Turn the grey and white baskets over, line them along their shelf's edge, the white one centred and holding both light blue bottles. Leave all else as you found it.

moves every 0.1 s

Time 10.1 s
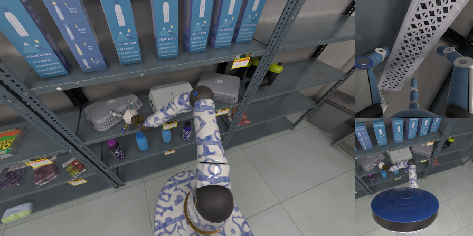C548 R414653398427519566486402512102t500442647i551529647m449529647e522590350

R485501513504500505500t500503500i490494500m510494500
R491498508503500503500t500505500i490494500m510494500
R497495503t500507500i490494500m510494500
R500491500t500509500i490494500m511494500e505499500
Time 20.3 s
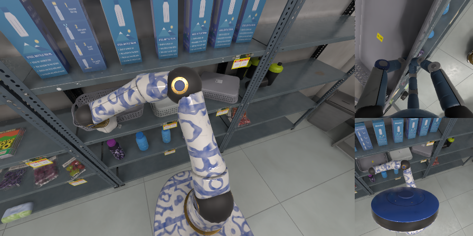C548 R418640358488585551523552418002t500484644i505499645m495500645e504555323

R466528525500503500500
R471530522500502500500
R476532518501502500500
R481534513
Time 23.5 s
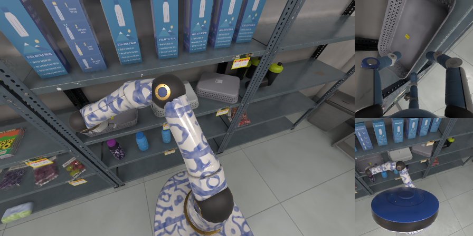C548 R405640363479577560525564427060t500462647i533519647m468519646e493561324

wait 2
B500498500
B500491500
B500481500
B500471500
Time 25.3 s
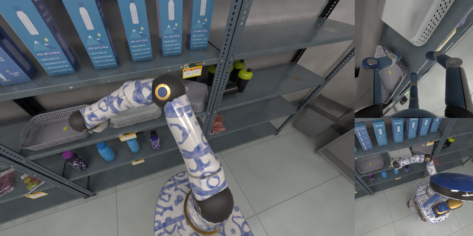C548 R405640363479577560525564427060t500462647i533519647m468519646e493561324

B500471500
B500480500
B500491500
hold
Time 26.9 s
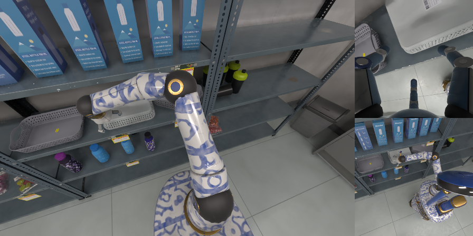C548 R409636367476583550581546463116t500434647i557533647m443533647e502560328

R509492511504466483500t500495500e516507512
R509493511506465484500e516507512
R508494511508465485500e515506510
R508495510510465486500
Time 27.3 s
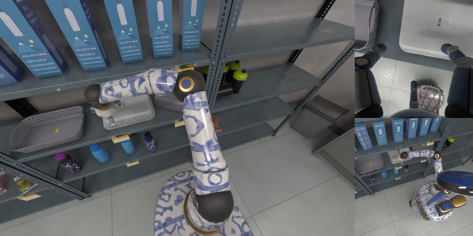C548 R413633372473586543596524512125t500429647i561535647m439535647e509563333

R508496510510465487500
R508496511510465488500
R509496511511466488500
R509496511513466489500
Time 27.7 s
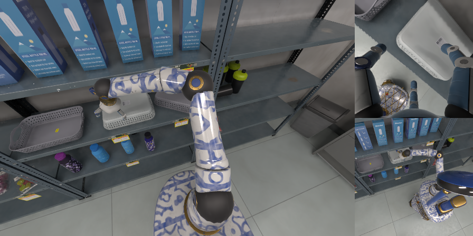C548 R416631376467585541579501561125t500429647i561535647m439535647e516565336

R508495511516467490500
R508496511518467492500
R508497511520469493500
R508497512523470493500e523501501
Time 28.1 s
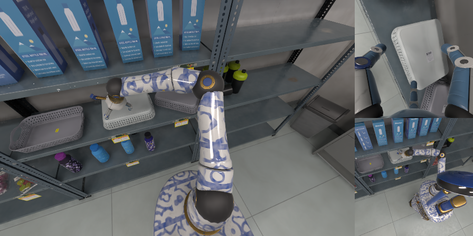C548 R420629381458579544541473587125t500429647i561535647m439535647e524565337

R508496511524472493500e522500500
R508497511525474494500
R507498511527480494500
R506499510528488494500e505494495
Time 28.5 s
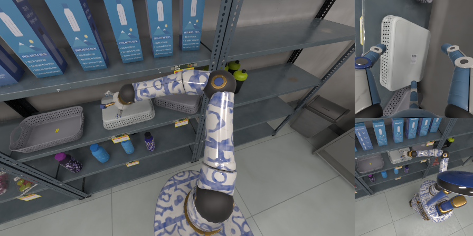C548 R422628386447566554504438579125t500429647i561535647m439535647e532564336

R504500507529497493500e493499499
R503500507531505494500e481504504
R500499506531509493500e468505504
R500498505529511491500e460506504
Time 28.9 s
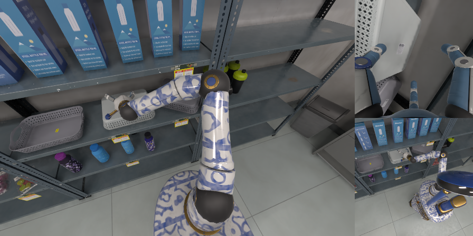C548 R424627390455542579496411545125t500429647i561535647m439535647e525565336

R500498503522510492500
R500499502514508494500
R500499501507505497500
hold
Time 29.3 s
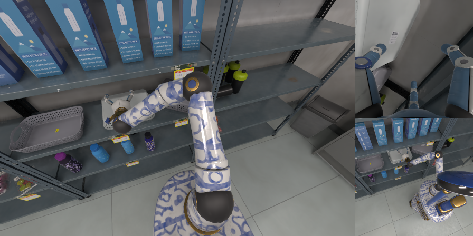C548 R424626391466526590491403525125t500429647i561535647m439535647e514567337

hold
hold
R498500508
R495500518
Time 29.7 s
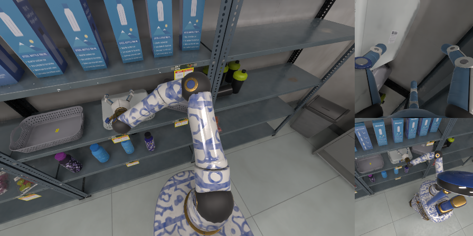C548 R424626393467526591491403524125t500429647i561535647m439535647e514567337

R490501531
R486501542e494518511
R484500550e492522512
R484500554500500500500e488523511
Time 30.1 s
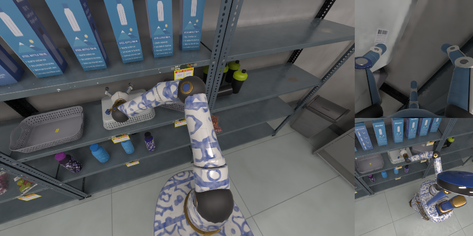C548 R419626409468526591491403525125t500429647i561535647m439535647e511574341

R484501552e485524510
R484504548e483526509
R488508539e485525508
R491511529
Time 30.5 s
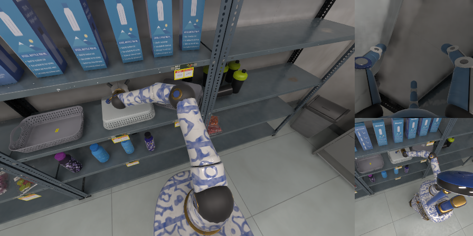C548 R412628429468526591491404525125t500429647i561535647m439535647e503584344

R494513518
R497513508500500501500
hold
R502498497
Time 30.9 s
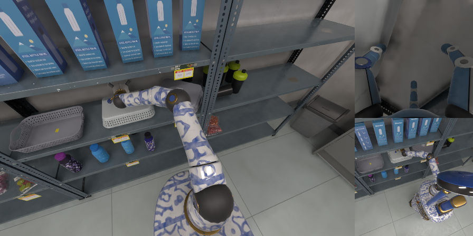C548 R411633434468526591491404525125t500429647i561535647m439535647e500589346

R505489488
R508483478
R512485465e518475494
R517489455e521473492
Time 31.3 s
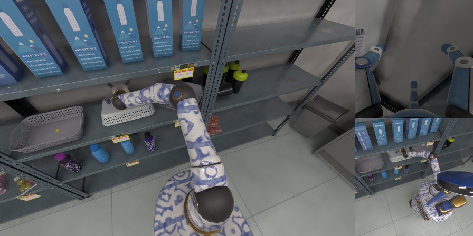C548 R414628425468526591492403525125t500429647i561535647m439535647e506581344

R520494447e520472490
R521497443e517473488
R521498442e513475487
R521501443500501499500e509478486
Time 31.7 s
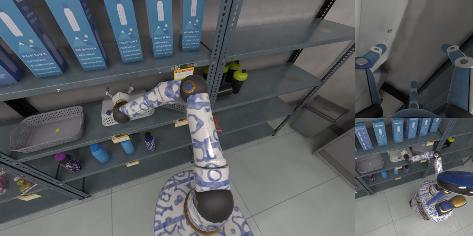C548 R422626402467526591492403524125t500429647i561535647m439535647e514570339

R518507451e503486491
R514516462e498497498
R509530476e492511507
R505540487e487523513
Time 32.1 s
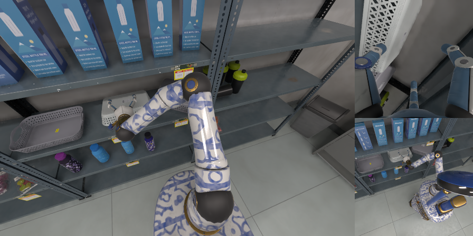C548 R428633385468526591491403524125t500429647i561535647m439535647e513569338

R502544494e485529515
R501542496e485529514
R500532497
R500521499
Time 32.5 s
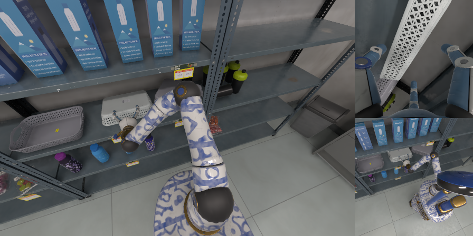C548 R429649383468526591491403524125t500429647i561535647m439535647e507580343

R501510500
hold
hold
hold
R496501509501499500500t500504500i499499500m502499500
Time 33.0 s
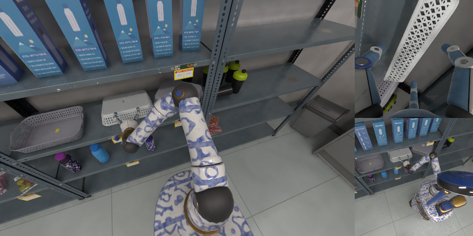C548 R429652383468526591491403524125t500429647i561535647m439535647e507581344

R492503519503499501500t500510500i494497500m507496500
R491504525505499502500t500512500i491495500m510494500
R491504525507500503500t500509500i491495500m510494500e495518506
R492503523508500503500t500505500i491495500m510494500
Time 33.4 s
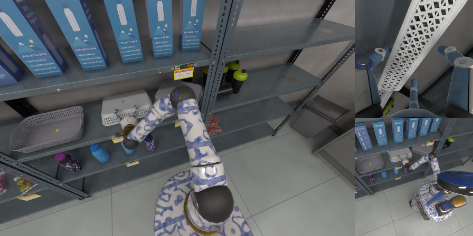C548 R425653392467519593494402518104t500441647i553531647m448530647e505586346

R493502519506500502500t500503500i491495500m510494500
R496498511504499501500t500504500i490495500m511494500
R499495504t500506500i490494500m511494500
R501491501t500508500i490494500m511494500
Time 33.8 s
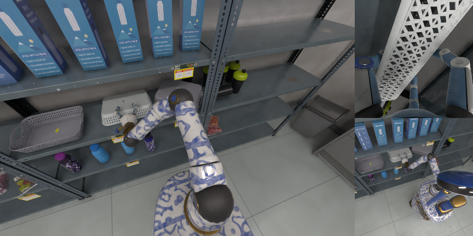C548 R423653398466512593495401511083t500446647i542525647m460523647e503589347

R500487500t500496500i490494500m510494500
R500485500500500501500i489494500m511494500
R500484500i489494500m511494500
R500484500i489494500m505497500
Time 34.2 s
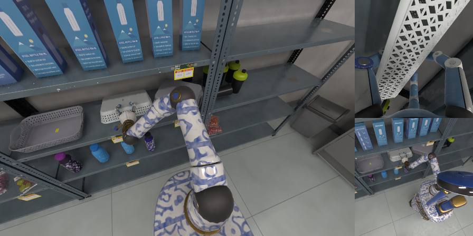C548 R423647398466512593496401511067t500442647i530517647m473516647e505585345

R500484500501500500500i495497500m505497500e504492498
R500483500t500503500i499499499m502499499e505492498
R501484500501500500500t500510500i493496497m509495497
R501484498502500501500t500517499i485491493m515491493
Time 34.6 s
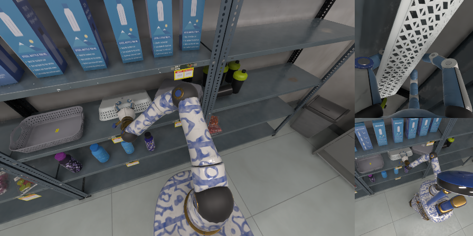C548 R423640398466511593496401510056t500445647i524514646m478513646e507581344

R501483496502500501500t500519498i482489491m518489491
R502484495503501501500i487492493
R502483495504501501500t500515497i487490494m515489493
R502484494504500501500t500513498i488492496m512491495
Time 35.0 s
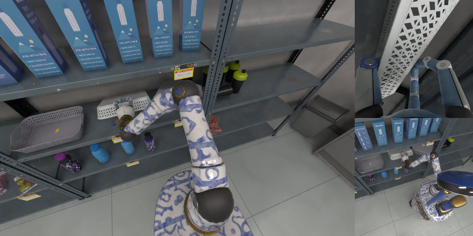C548 R424633396466505594498400505021t500463645i508506639m493506640e507577342

R502483494503500501500t500511498i489493497m511492496
R502483494503500501500t500509499i488493495m512492495
R502484494504500501500i489493495e504494497
R503483493504500502500t500502500i491497497m509496497
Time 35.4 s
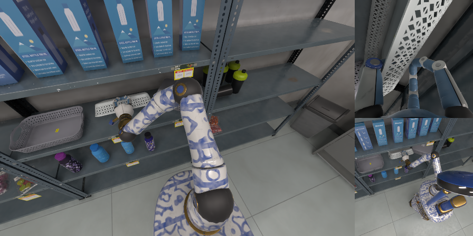C548 R425626393466500594500400500009t500474643i506500642m495500642e508573340

R503483493504500502500t500498501i494500499m507499499
R503484493504500501500t500496502i495501500m505501500
R502486493504500501500t500501504i516513504m486512503
R502489495503500501500i515512503m486511502
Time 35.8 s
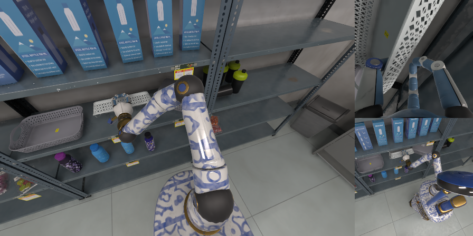C548 R426619390466494594502400494015t500471646i509503644m493502644e509570338

R501494497t500505502i514510502m484511502
hold
Rt500503500m495503501
hold
